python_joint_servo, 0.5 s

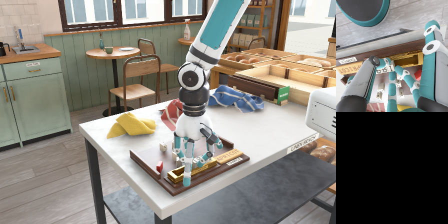R joints -49 43 111 -4 27 14, 384 356 55, 2 -3 -100, 79 61 -1, 20, tips 0 -18 147, 102 -33 138, 8 13 146, -11 17 148, -101 -33 139. Torso joints 794. Base. Camera -239 643 489, 87 -30 -39, -33 -94 -2
arm.servo_j([-0.847, 0.748, 1.938, -0.068, 0.465, 0.251])
arm.gripper.move(0.020)
arm.move_thumb(0.000, -0.018, 0.147)
arm.move_index(0.102, -0.033, 0.138)
arm.move_middle(0.008, 0.013, 0.146)
arm.move_ring(-0.011, 0.017, 0.148)
arm.move_little(-0.101, -0.033, 0.139)
torso.move(0.794)
base.move(0.000, 0.000, 0.000)

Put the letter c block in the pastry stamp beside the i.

arm.servo_j([-0.849, 0.739, 1.941, -0.068, 0.472, 0.251])
arm.gripper.move(0.029)
arm.move_thumb(0.000, -0.022, 0.146)
arm.move_index(0.107, -0.035, 0.134)
arm.move_middle(0.012, 0.017, 0.146)
arm.move_ring(-0.013, 0.018, 0.147)
arm.move_little(-0.107, -0.035, 0.135)
